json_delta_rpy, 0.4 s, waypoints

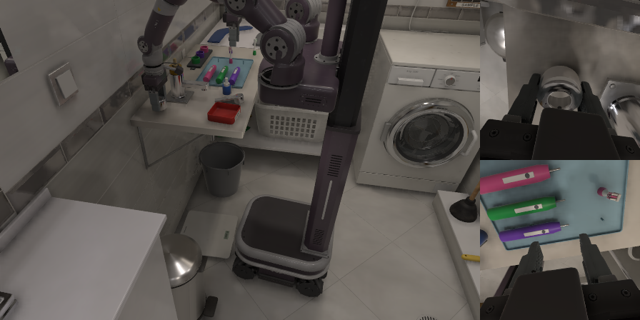R 357 -295 1005, 0 0 -100, 10 -99 0, 54. L 516 126 890, 0 1 -100, 10 -99 -1, 54. Base. Camera -89 1100 1491, 23 -76 -62, -96 -29 1

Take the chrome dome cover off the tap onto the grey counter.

{"right": {"position": {"x": -0.2, "y": 0.0, "z": 0.1}}, "left": {"position": {"x": -0.4, "y": -0.7, "z": -16.6}, "rotation": {"roll": 0.0, "pitch": -0.2, "yaw": 0.0}, "grip": 0.47}, "base": {"forward": -0.2, "left": 0.0, "turn_left": 0.0}}
